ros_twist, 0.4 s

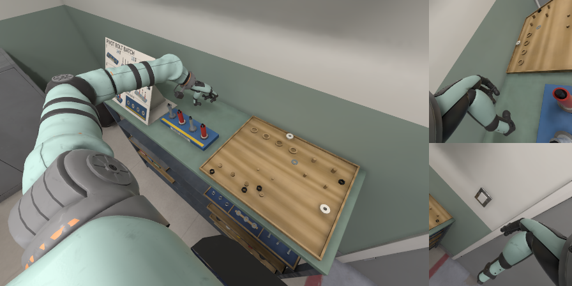R 406 -350 507, 0 0 -100, 100 0 0, 81, tips 13 -10 103, 18 89 104, 3 90 105. L 503 474 127, 6 4 -100, -84 55 -2, 23, tips 14 -15 91, 14 -64 91, 5 -36 62. Base. Head 40 47. Camera 98 52 582, 45 44 -77, 64 -76 -6

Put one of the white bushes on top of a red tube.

right_twist: {linear: {x: 0.000, y: -0.001, z: 0.000}, angular: {x: 0.00, y: 0.00, z: 0.00}}
right_gripper: {position: 0.081}
right_thumb: {thumb_x: 0.000, thumb_y: 0.000, thumb_z: 0.000}
right_index: {index_x: 0.000, index_y: 0.000, index_z: 0.000}
right_middle: {middle_x: 0.000, middle_y: 0.000, middle_z: 0.000}
left_twist: {linear: {x: 0.088, y: -0.204, z: -0.006}, angular: {x: 0.08, y: -0.06, z: -0.45}}
left_gripper: {position: 0.023}
left_thumb: {thumb_x: 0.000, thumb_y: 0.000, thumb_z: 0.000}
left_index: {index_x: 0.000, index_y: 0.000, index_z: 0.000}
left_middle: {middle_x: 0.000, middle_y: 0.000, middle_z: 0.000}
cmd_vel: {linear: {x: 0.000, y: 0.000}, angular: {z: 0.000}}
head: {pan: 0.00, tilt: 0.00}
